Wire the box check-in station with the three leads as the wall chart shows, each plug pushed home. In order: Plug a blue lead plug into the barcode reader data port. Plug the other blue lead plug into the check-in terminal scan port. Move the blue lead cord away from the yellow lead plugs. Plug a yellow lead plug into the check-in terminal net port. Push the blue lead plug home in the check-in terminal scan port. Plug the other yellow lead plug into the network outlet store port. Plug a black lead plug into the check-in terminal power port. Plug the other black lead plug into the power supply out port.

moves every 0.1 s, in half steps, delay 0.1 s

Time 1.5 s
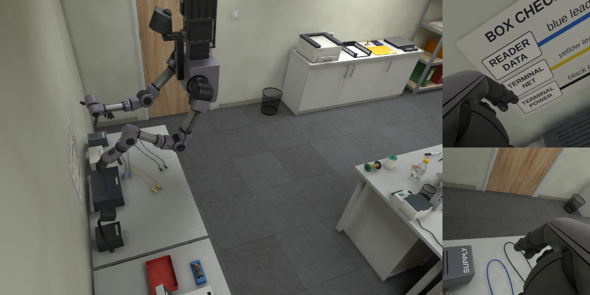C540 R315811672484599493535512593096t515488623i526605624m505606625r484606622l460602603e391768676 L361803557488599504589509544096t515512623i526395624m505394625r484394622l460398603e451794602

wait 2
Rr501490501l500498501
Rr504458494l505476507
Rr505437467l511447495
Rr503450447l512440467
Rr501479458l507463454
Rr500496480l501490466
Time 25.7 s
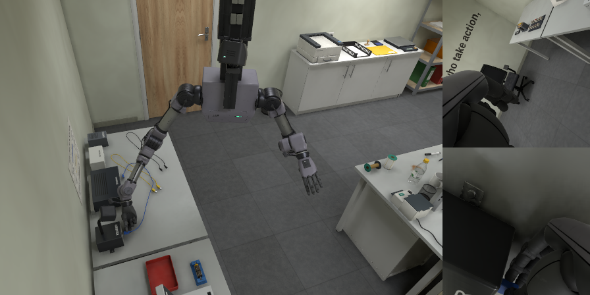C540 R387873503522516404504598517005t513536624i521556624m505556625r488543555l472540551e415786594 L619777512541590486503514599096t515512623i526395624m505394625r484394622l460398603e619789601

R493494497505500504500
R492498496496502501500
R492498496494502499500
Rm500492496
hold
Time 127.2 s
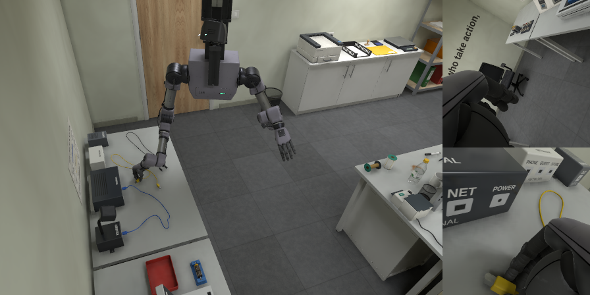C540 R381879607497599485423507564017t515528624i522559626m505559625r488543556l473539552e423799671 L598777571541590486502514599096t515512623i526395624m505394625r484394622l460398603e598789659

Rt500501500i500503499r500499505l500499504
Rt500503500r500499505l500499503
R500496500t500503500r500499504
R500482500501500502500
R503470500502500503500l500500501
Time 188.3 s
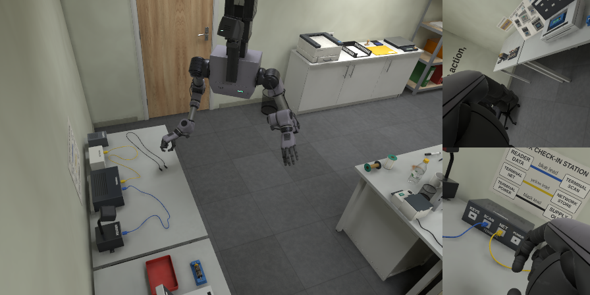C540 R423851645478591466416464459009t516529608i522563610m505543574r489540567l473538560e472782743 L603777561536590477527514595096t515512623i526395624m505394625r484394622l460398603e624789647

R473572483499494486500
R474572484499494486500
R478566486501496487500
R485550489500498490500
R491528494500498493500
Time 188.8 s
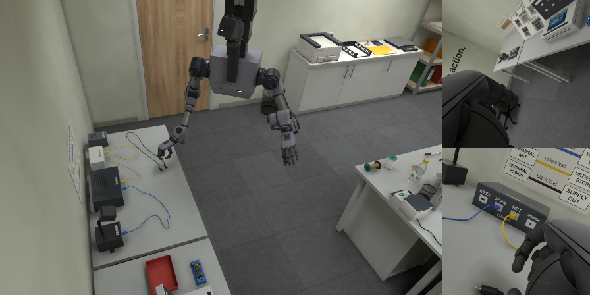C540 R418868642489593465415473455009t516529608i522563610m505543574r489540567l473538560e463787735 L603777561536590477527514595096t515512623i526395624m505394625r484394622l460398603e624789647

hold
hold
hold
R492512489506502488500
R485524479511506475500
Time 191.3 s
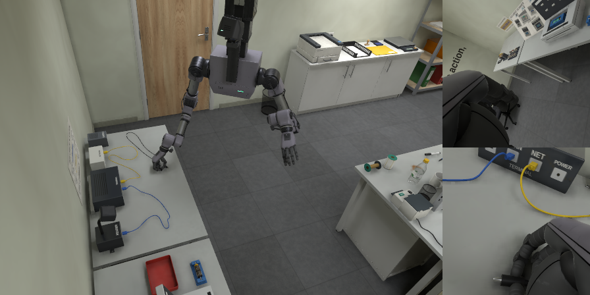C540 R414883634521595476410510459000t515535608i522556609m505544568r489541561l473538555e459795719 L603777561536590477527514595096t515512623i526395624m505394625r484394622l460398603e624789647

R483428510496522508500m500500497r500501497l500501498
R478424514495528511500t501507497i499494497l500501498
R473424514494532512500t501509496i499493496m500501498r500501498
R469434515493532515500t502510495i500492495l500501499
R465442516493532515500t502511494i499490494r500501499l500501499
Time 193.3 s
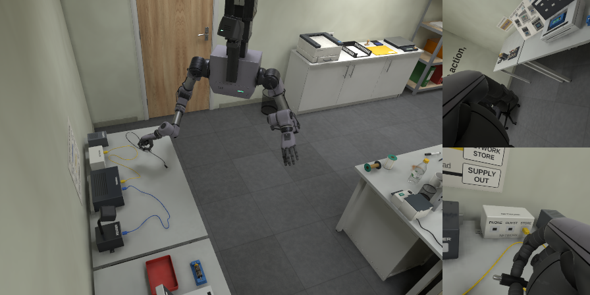C540 R386851647474590465405483527000t516535608i522556609m505546562r488543556l472540551e449787730 L603777561536590477527514595096t515512623i526395624m505394625r484394622l460398603e624789647

hold
hold
hold
B504501497
B511504492
R500500497 B520508485
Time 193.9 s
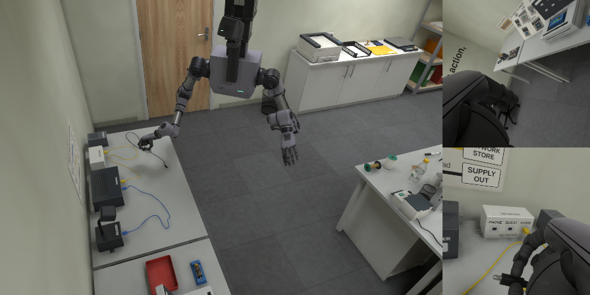C540 R386851647474590465405483527000t516535608i522556609m505546562r488543556l472540551e449787730 L603777561536590477527514595096t515512623i526395624m505394625r484394622l460398603e624789647

B529511479
B538515472
B546517467
B553520462
B558521458
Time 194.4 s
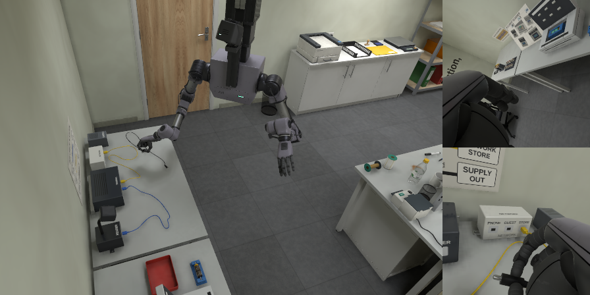C540 R385851642471590467408483535001t516535608i522556609m505546562r488543556l472540551e455787719 L594777537534590474535514593096t515512623i526395624m505394625r484394622l460398603e622789621

B562522455
B565523453
B567524451
B567524451
B566524452
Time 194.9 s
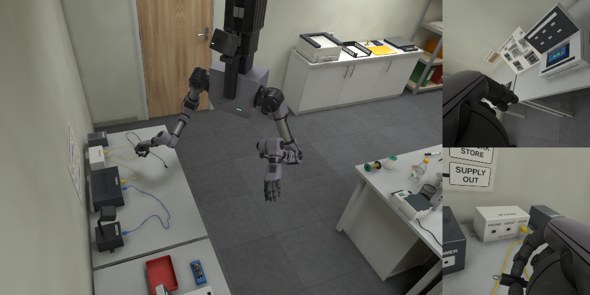C540 R382851631466590472415483549001t516535608i522556609m505546562r488543556l472540551e463787696 L571777494529590469550514586096t515512623i526395624m505394625r484394622l460398603e613789572

B562522455
B558521458
B553519461
B546517466
B538514471
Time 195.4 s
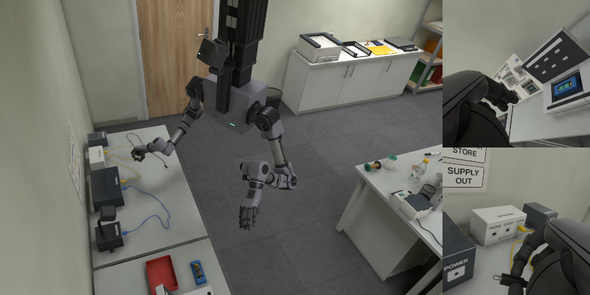C540 R377851621462590478424483563001t516535608i522556609m505546562r488543556l472540551e468787672 L541777455524590464563514576096t515512623i526395624m505394625r484394622l460398603e595789526

B531512477
B522509484
B513505491
hold
hold
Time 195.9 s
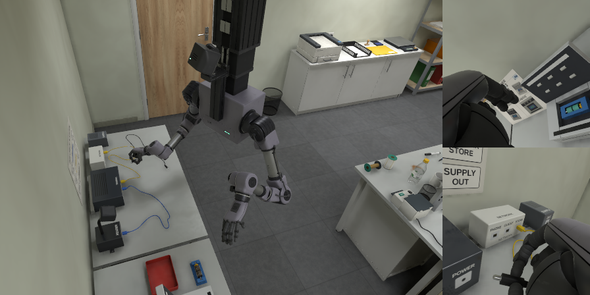C540 R375851617460590481429483568001t516535608i522556609m505546562r488543556l472540551e469787661 L525777439521590462569514571096t515512623i526395624m505394625r484394622l460398603e585789505

hold
hold
hold
hold
R494526499497508500500
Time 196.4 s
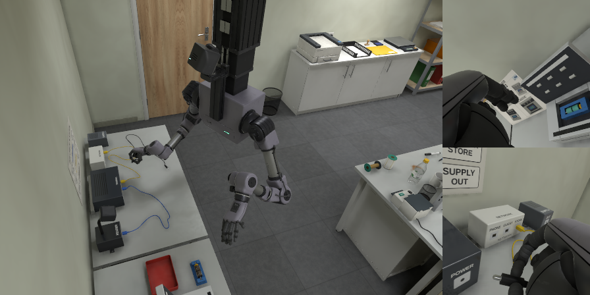C540 R375851618460590482429483568001t516535608i522556609m505546562r488543556l472540551e469787662 L525777440521590463569514571096t515512623i526395624m505394625r484394622l460398603e585789506

R486552498494516499500
R481564494492520499500
R481564494492520499500t502508496
R483558497493518497500t502509496i499493497
R489546495495514496500t502510495i499492496
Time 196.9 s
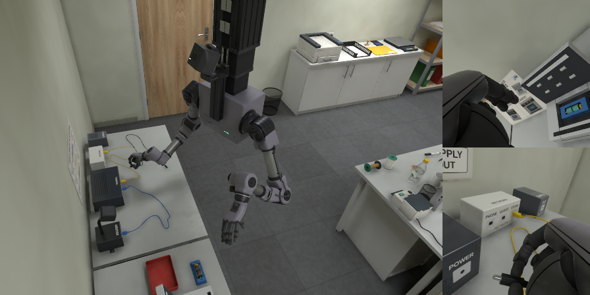C540 R371863617459589482438487578000t516535608i522556609m505546562r488543556l472540551e467793651 L525777440521590462569514571096t515512623i526395624m505394625r484394622l460398603e585789506

R493524497t502512494i499490494
R497508500500504500500t503513493i499489493
Rt502509496i499493496
Rt502506498i500496498
R500500500499502498500t502506497
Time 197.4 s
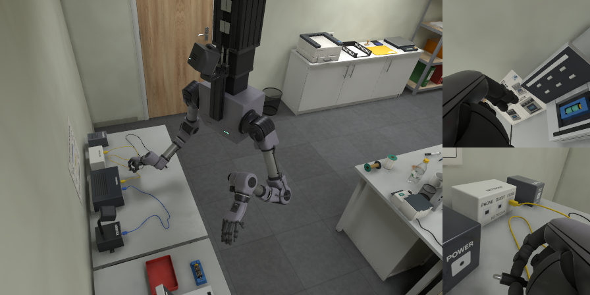C540 R369870617458589483444489582000t516536608i522556609m505546562r488543556l472540551e465795645 L525777440521590463569514571096t515512623i526395624m505394625r484394622l460398603e585789506

R496504498499510491500
R488508494497520485500
R485508489497526482500i499494497
R486508491498528480500
R487510492498528480500t501508496i499493496
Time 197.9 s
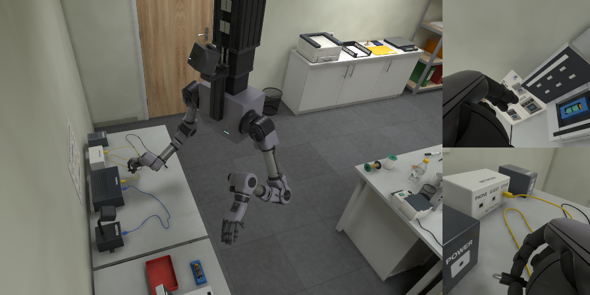C540 R368871616464592486454496589000t517536608i522556609m505546562r488543556l472540551e460797640 L525777440521590462569514571096t515512623i526395624m505394625r484394622l460398603e585789506

R487510492498528480500t501509495i499492495
R486510491498528480500t502511495i499491495
R486510491498526480500t502512494i499489494
R483510490496526481500t503513493i499488493
R479510491497526482500
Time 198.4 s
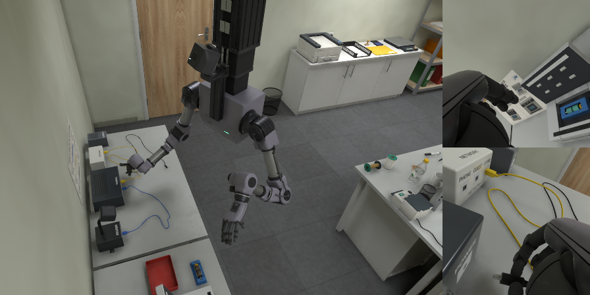C540 R365874614479597490477505597000t516536608i522556609m505546562r488543556l472540551e449797629 L525777440521590462569514571096t515512623i526395624m505394625r484394622l460398603e585789506

R476506490499518488500
R476504490500508493500
Rt502511494i499490494
Rt502507496i500494496
R500500500t502505497i500495497
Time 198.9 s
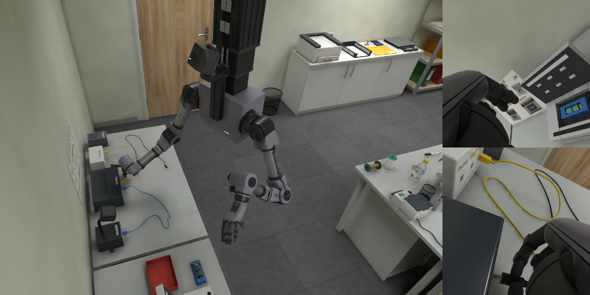C540 R360876612487599491491508599000t516536608i522556609m505546562r488543556l472540551e439795620 L525777440521590462569514571096t515512623i526395624m505394625r484394622l460398603e585789506

hold
hold
R496500498497498507500
R492500496497496512500
R492500496497496510500
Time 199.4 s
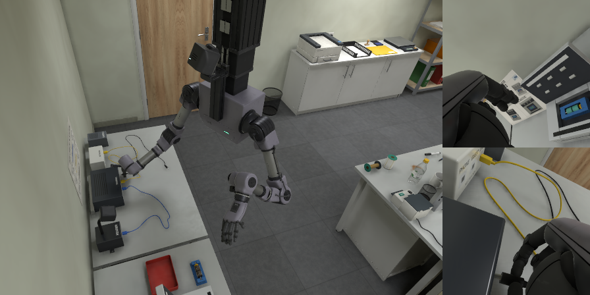C540 R359876611485598490490508599000t517535608i522556609m505546562r488543556l472540551e439795620 L525777440521590463569514571096t515512623i526395624m505394625r484394622l460398603e585789506

R492498496
R490498497498502501500
R490498497500504500500
R491498494500506500500
R491498494t501507497
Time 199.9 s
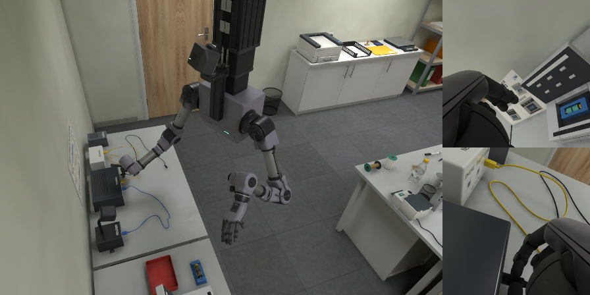C540 R357876611481598489489509599000t517535608i522556609m505546562r488543556l472540551e439795620 L525777440521590463569514571096t515512623i526395624m505394625r484394622l460398603e585789506

R492498496t501508497i499493497
Rt502509496i499492496
Rt502510495i499490495
Rt503511494i499489494
Rt503515492i499486491m500499501
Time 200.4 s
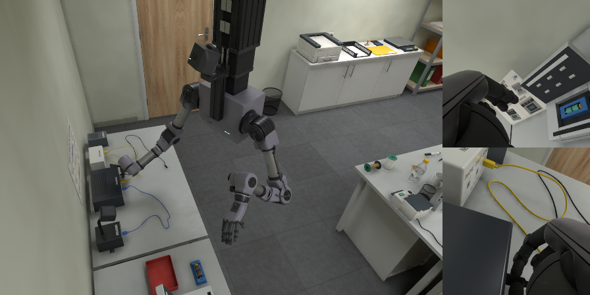C540 R357876610481598489491509599000t516536608i522556609m505546562r488543556l472540551e438795618 L525777440521590463569514571096t515512623i526395624m505394625r484394622l460398603e585789506

Rt504519489i499482488
hold
R493498497498502504500t505520488i499480487
R492498496497504507500
R491498494497506512500
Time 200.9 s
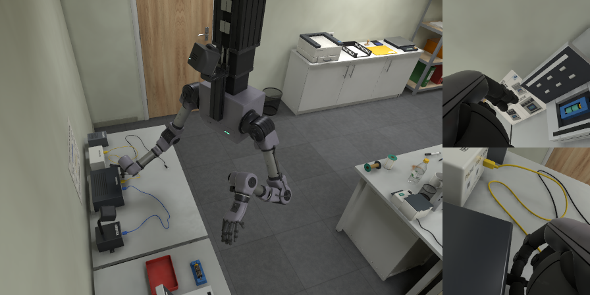C540 R357876610480597489492510599000t515537608i522556610m505545563r488543556l472540551e438795618 L525777440521590463569514571096t515512623i526395624m505394625r484394622l460398603e585789506

R489496491496510518500
R487494492494510519500
R484494492495510516500
R483492490
R480490490499504506500
